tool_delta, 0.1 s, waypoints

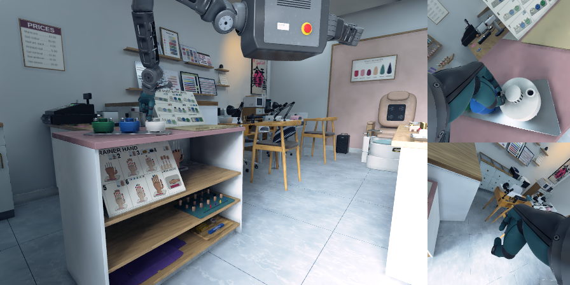R 477 -344 1613, 0 100 1, -24 -1 97, 11, tips 17 29 107, 17 65 108, 7 44 74, -10 40 66. L -320 36 1080, -6 100 4, 55 6 -83, 6, tips 14 -31 124, 16 -60 126, 6 -44 66, -10 -42 58. Base. Camera 916, 0 15 99, 100 0 0

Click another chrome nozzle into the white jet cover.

R500500500500500500501t500499500i500500500m500500500r500500498 L499499501500500500494t500498500i500502500m500500500r500500500 B500500500
